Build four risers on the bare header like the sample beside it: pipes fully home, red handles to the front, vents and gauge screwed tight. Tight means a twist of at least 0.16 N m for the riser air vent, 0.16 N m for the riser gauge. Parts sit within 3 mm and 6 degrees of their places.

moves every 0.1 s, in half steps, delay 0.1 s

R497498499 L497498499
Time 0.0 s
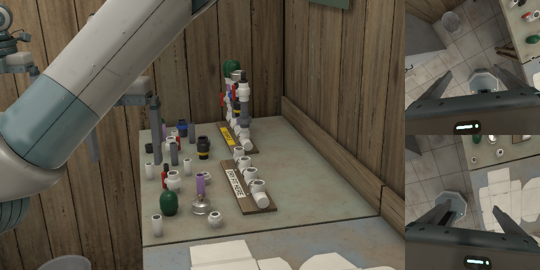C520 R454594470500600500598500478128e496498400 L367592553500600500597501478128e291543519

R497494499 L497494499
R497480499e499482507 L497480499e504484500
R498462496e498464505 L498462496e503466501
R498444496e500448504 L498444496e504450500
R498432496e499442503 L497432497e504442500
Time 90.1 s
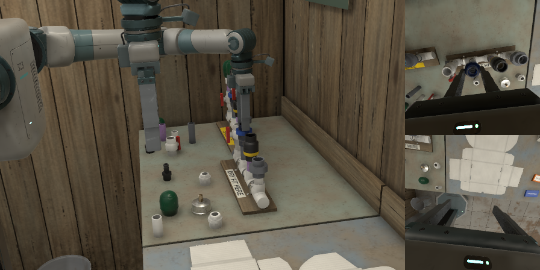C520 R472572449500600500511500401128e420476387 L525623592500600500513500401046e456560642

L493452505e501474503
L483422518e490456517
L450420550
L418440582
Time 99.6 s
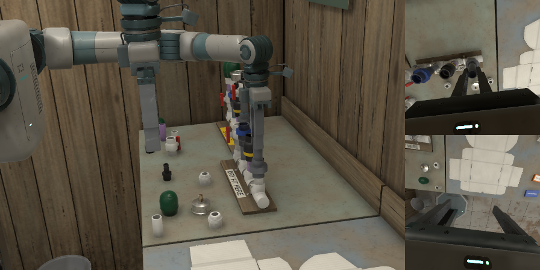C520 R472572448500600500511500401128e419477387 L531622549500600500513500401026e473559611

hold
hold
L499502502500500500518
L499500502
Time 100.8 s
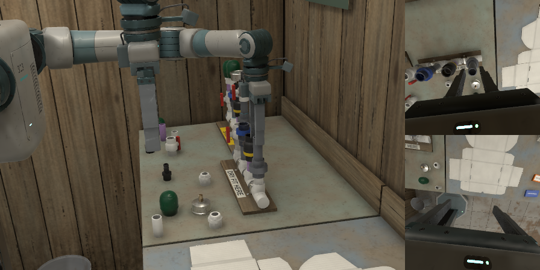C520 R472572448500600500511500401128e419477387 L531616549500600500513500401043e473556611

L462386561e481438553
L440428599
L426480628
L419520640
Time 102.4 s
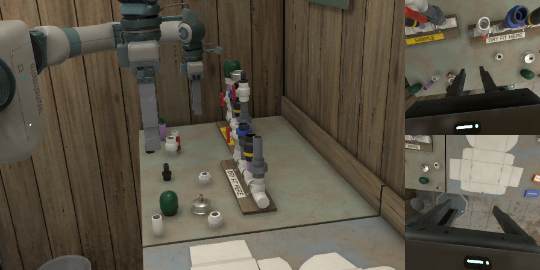C520 R472572449500600500511500401128e419477387 L487620626500600499513499401043e416557674

L417548639
L417548639
L417548639
L417548639
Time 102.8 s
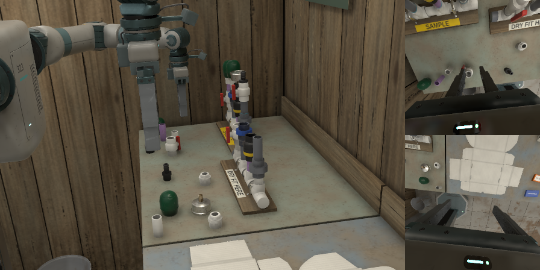C520 R472572449500600500511500401128e419477387 L474628649500600499513499401043e394557682

L417548639
L418550638
L420554634
L426556624
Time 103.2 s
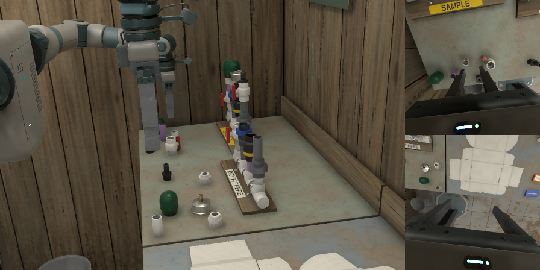C520 R472572449500600500511500401128e420477387 L460637672500600499513499401043e377554684

L446550589
L468540551503500499500
L486528520
L494516506
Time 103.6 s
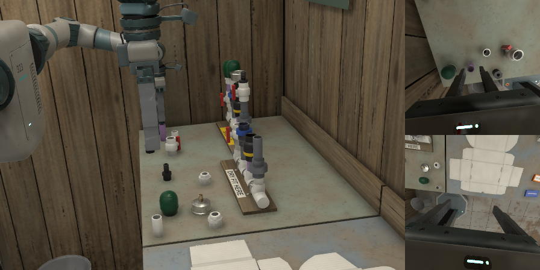C520 R472572449500600500511500401128e420477387 L451646689500600499513499401043e369553684

hold
L498502499
hold
hold
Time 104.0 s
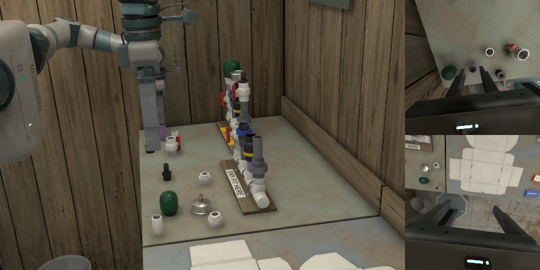C520 R472572449500600500511500401128e420477387 L450648690500600500513500401043e369553684

hold
L499496497
hold
L500496496
L500494493
hold
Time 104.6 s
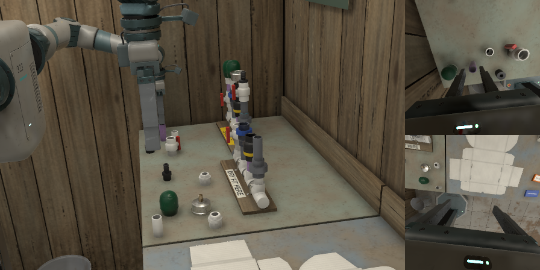C520 R472572449500600500511500401128e420477387 L450648690500600500513500401043e369553684

hold
L499496497
hold
L499498497
hold
L499508497
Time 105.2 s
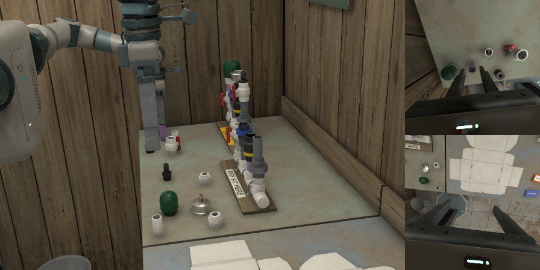C520 R472572449500600500511500401128e420477387 L450648689500600500513500401043e370553684

L498526499
L498544499
L498554499
L498548499
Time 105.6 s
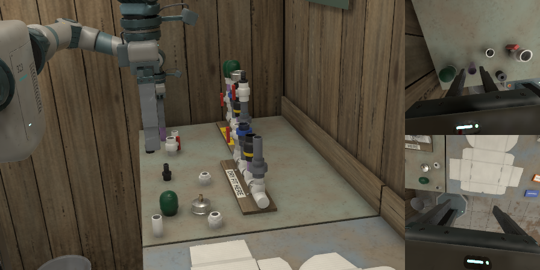C520 R472572449500600500511500401128e420477387 L451653690500600500513500401043e371554684

hold
hold
hold
L498498496
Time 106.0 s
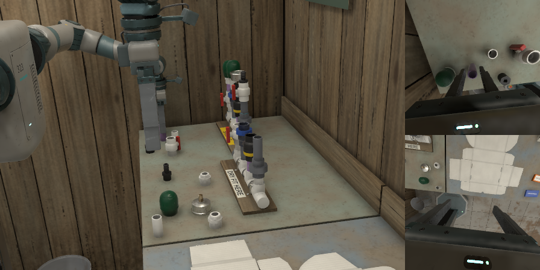C520 R472572449500600500511500401128e420477387 L450658690500600500513500401043e372556684

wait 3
L498498499
hold
hold
L498498499500500500460
L498498499500500500460
L498498499500500500461
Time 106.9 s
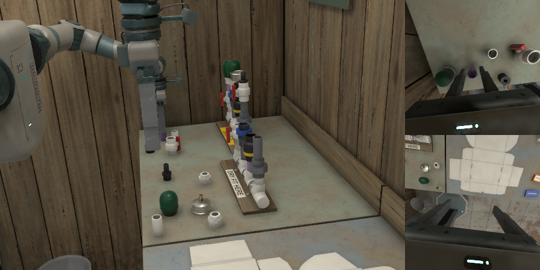C520 R472572449500600500511500401128e420477387 L450658690500600500513500401039e372556684

hold
L500482496
L505448491
L518416476
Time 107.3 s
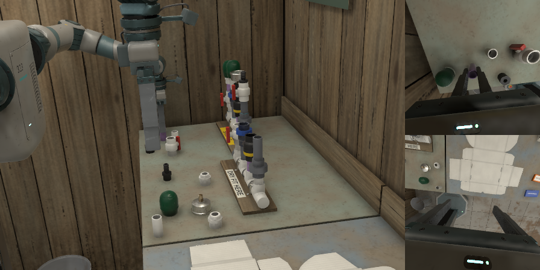C520 R472572449500600500511500401128e420477387 L450657689500600500513500401026e372556684

L540394454
L565394427e544498500
L587412405e575506497
L600430391
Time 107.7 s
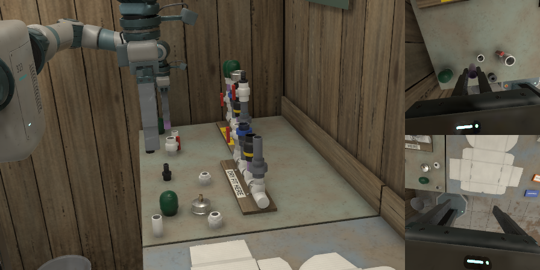C520 R472572449500600500511500401128e420477387 L458641682500600500513500401026e373554684

L606444384
L606446384
L607448382
L607448382
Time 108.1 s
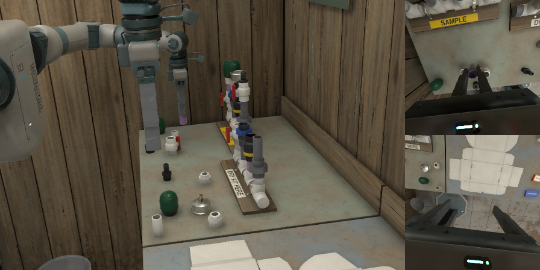C520 R472572449500600500511500401128e420477387 L476632663500600500513500401026e390556683

L608448380e636502456
L607448382
L607448382
L607448382
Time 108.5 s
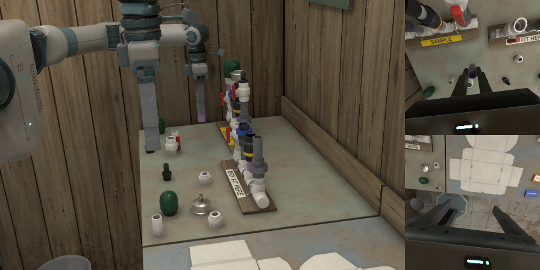C520 R472572449500600500511500401128e420477387 L494624644500600500513500401026e412557676

L607448382
L606450384
L605454385e622480409
L589468401
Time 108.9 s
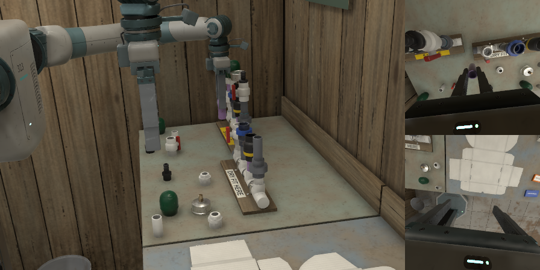C520 R472572449500600500511500401128e420477387 L512616625499600500513500401026e433556664

L561492431
L530510464
L511516485
hold
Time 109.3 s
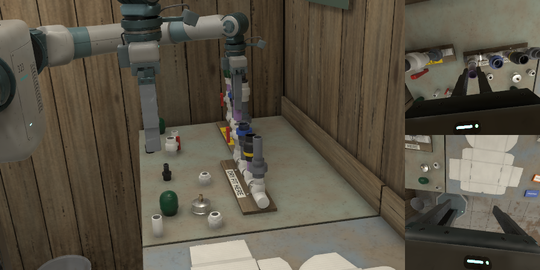C520 R472572448500600500511500401128e419477387 L522614614500600500513501401026e446555654

L498506499
hold
hold
hold
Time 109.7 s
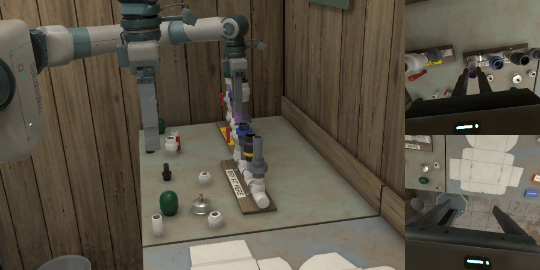C520 R472572449500600500511500401128e419477387 L522616614500600500513500401026e447555653

hold
hold
hold
L496498502
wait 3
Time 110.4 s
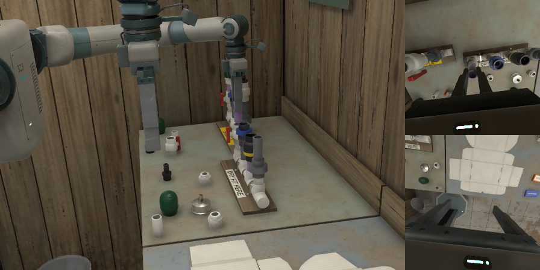C520 R472572449500600500511500401128e419477387 L522616614500600500513500401026e447556653

L497504501
L497510501
L497520501
L497526501
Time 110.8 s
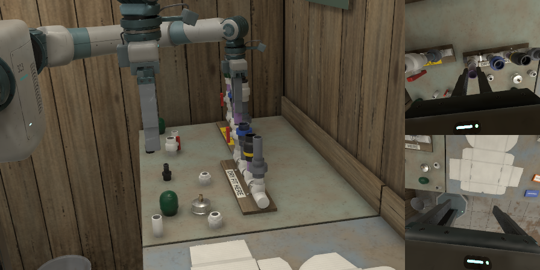C520 R472572449500600500511500401128e419477387 L522617614500600500513500401026e446556653

L498532499
L498532499
L498524499
hold
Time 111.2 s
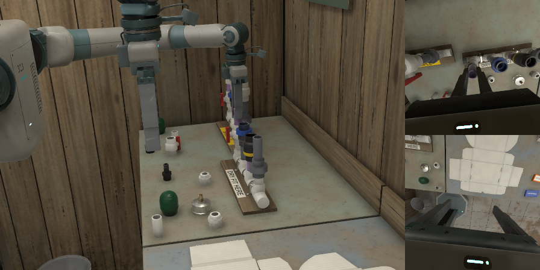C520 R472572449500600500511500401128e419477387 L522622614500600500513500401026e446558653

hold
hold
hold
L497502501500500500518
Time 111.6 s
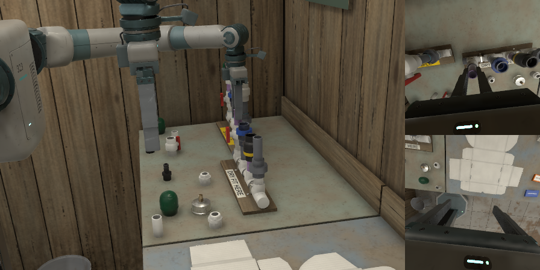C520 R472572449500600500511500401128e420477387 L522622614500600500513500401026e446559653

L497498501
hold
L498490499
L498488499
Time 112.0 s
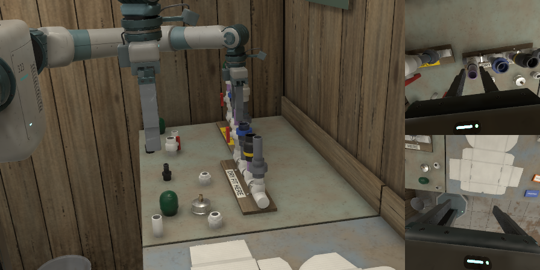C520 R472572449500600500511500401128e420477387 L522623614500600500513500401044e446559653

L498480499
L497454501
L492426502
L466400511
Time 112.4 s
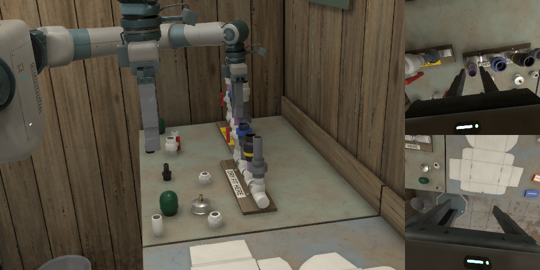C520 R472572449500600500511500401128e419477387 L522618614500600500513500401044e446558653

L434398522e462454538
L397432538e429470563
L373480549e402492577
L360526562e383514583
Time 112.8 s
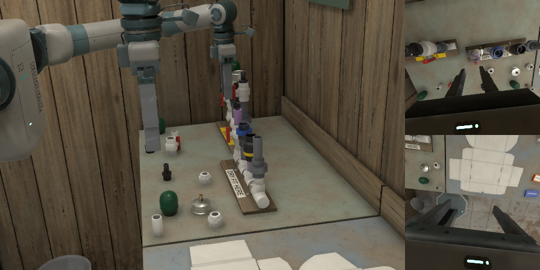C520 R472572448500600500511500401128e420476387 L512604618501600500513500401044e440551659

L364550572e373520579
L376566583
L389574593
L403580603
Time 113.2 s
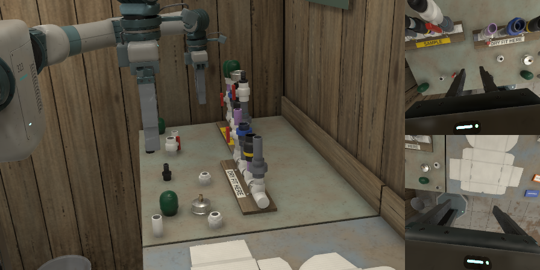C520 R472572449500600500511500401128e420477387 L490612630501600500513500401044e420553673

L417582612
L428586618
L433586621
L436588623
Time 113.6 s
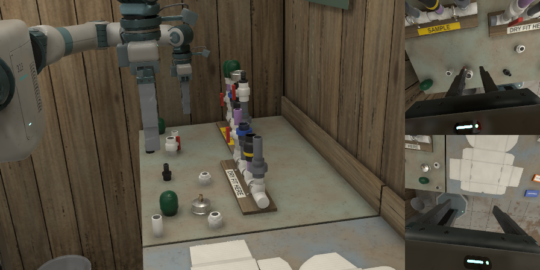C520 R472572449500600500511500401128e420477387 L477627648500600500513500401044e400556680

L437588621
L440588616
L444586604
L461572575
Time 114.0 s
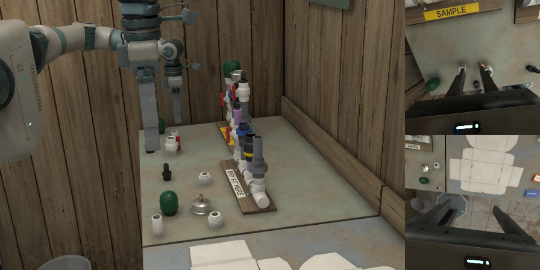C520 R472572449500600500511500401128e420477387 L467642668500600499513499401044e386557683

L475556543
L490534517
L495518504
hold
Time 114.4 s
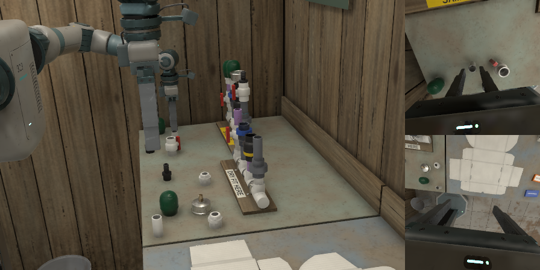C520 R472572449500600500511500401128e420477387 L463651676500600500513500401044e382558684

hold
hold
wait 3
L500496496
hold
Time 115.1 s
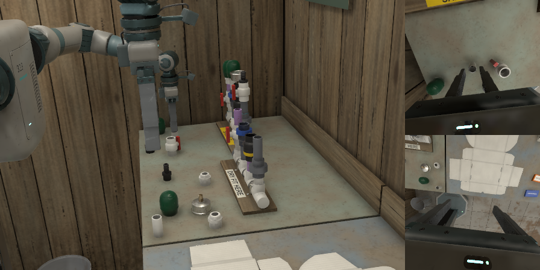C520 R472572449500600500511500401128e420477387 L463652676500600500513500401044e382558683

hold
hold
L498518499
L498538499
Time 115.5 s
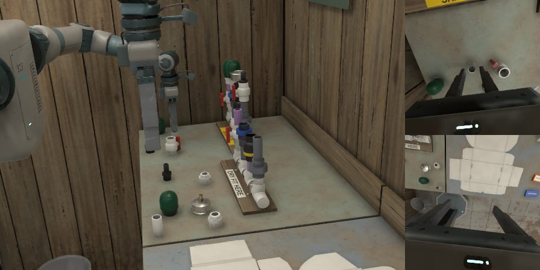C520 R472572449500600500511500401128e420477387 L463652676500600500513500401044e382558683

L498554499
L499554497
L498538499e515506497
hold
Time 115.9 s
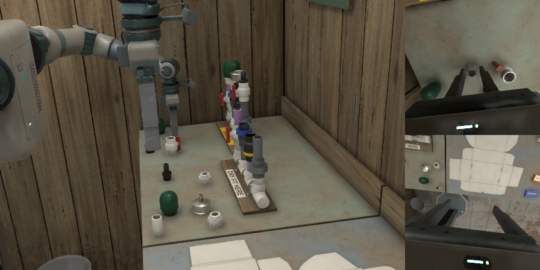C520 R472572449500600500511500401128e420477387 L463660676500600500513500401044e384561683

hold
hold
hold
hold
L498498499500500500460
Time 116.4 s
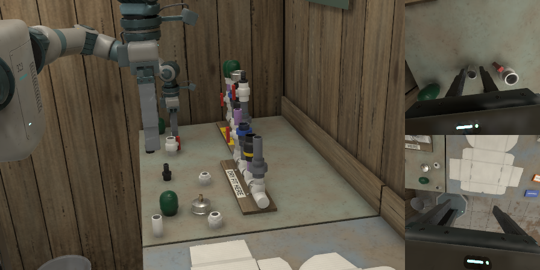C520 R472572449500600500511500401128e420477387 L463662676500600500513500401044e385561683

L498498499500500500460
L498498499500500500474
hold
L500476493
L503440488
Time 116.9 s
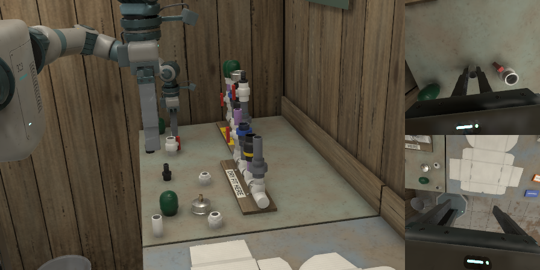C520 R472572449500600500511500401128e420477387 L463662676500600500513500401026e385561683

L514406464
L530390432
L546394397
L559412370
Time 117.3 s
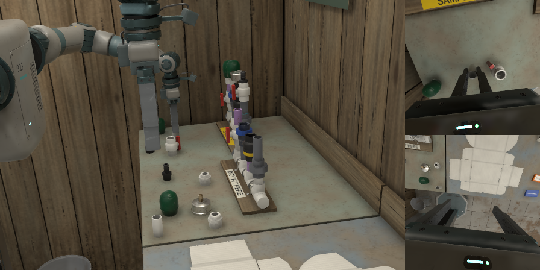C520 R472572449500600500511500401128e420477387 L466650671500600500513500401026e384558683

L565430355
L568440350e607508474
L567442347
L567442347
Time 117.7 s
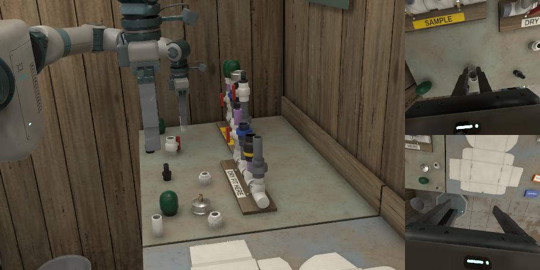C520 R472572449500600500511500401128e420477387 L476637649500600500513500401026e397559681

L568442346
L570442347
L572444348e636494428
L577444351e639488416
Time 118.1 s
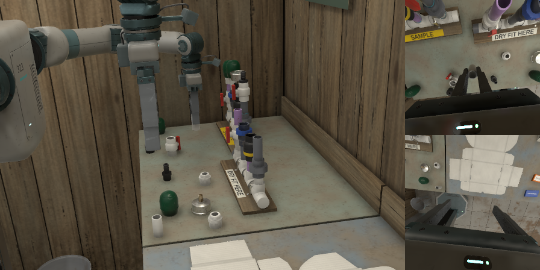C520 R472572449500600500511500401128e420477387 L488628624500600500513500401026e418560673

L584444355e634482409
L591446359
L598448363
L604448368
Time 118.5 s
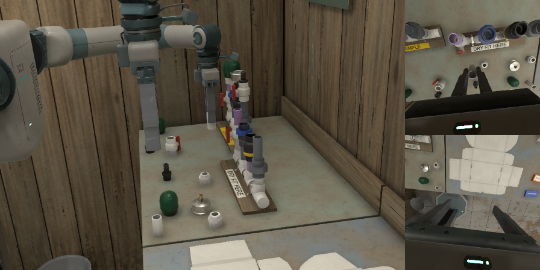C520 R472572449500600500511500401128e420477387 L502619600499600500513500401026e440558659

L610452374
L611456379
L593474399
L561496434
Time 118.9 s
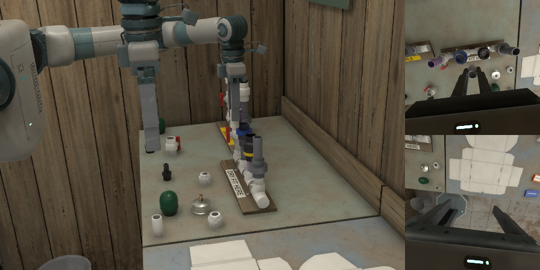C520 R472572449500600500511500401128e419477387 L520611579499600500513500401026e460554638

L531514467
L509518492
L502512501
hold
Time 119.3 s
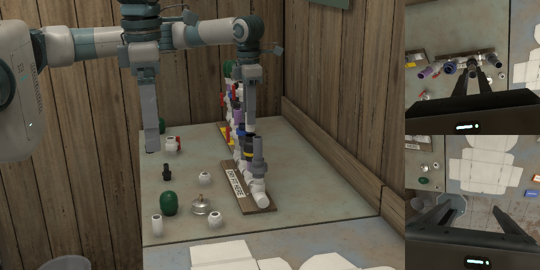C520 R472572448500600500511500401128e419477387 L528612570500600500513500401026e466554628

hold
hold
L497498501
hold
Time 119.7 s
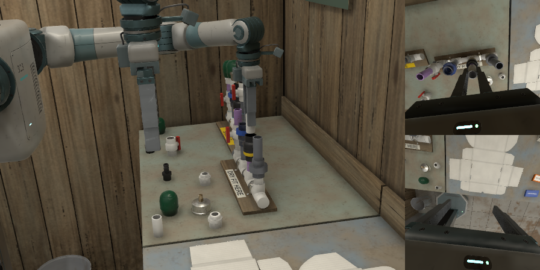C520 R472572448500600500511500401128e419477387 L528613570500600500513500401026e466555628

hold
hold
L496498502
L495500504e499496502
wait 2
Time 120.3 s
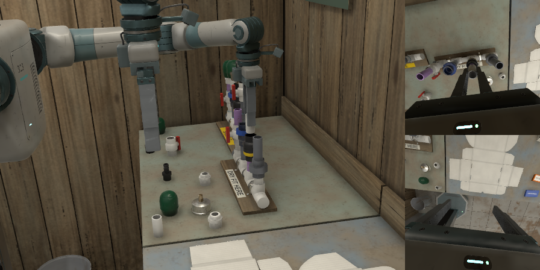C520 R472572448500600500511500401128e419477387 L528613570500600500513500401026e466555628

hold
hold
L499504502
L501512503
L499522502
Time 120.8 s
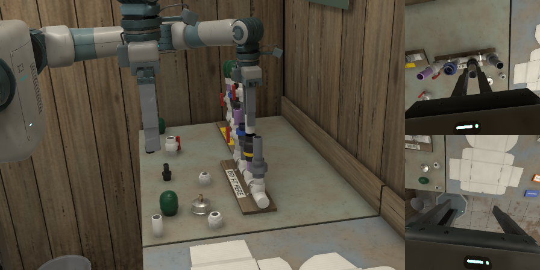C520 R472572448500600500511500401128e419477387 L528613571500600500513500401026e465554628

L499528502
L497532501
L497532501
L497524501
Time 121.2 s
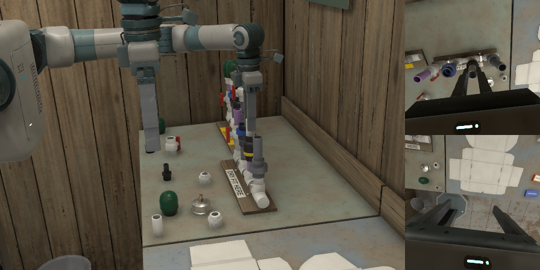C520 R472572448500600500511500401128e419477387 L528617571500600500513500401026e465557628

hold
hold
hold
hold
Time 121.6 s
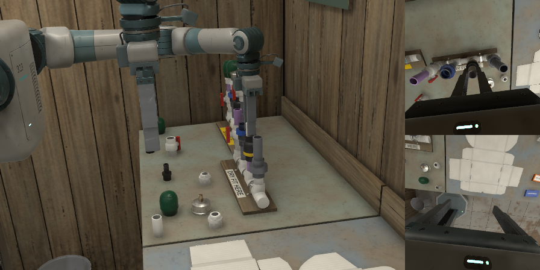C520 R472572448500600500511500401128e419477387 L528620570500600500513500401026e465558628

L498502503500500500518
L498498503
hold
L497490501
